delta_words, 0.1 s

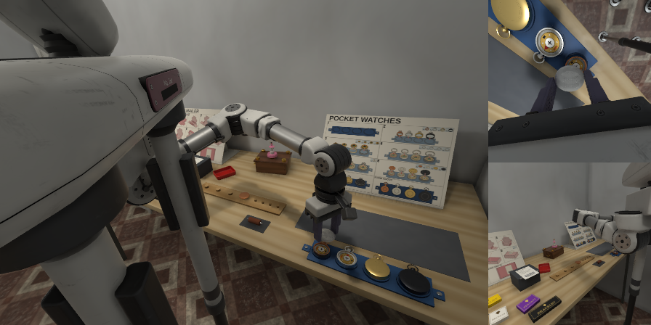R 174 473 463, -1 100 0, -92 -1 -40, 48. Base. Camera 548, -5 45 89, 99 11 0

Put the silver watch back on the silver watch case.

R right 37 down 10 near 35 tipaway 0 close 3 B500500500
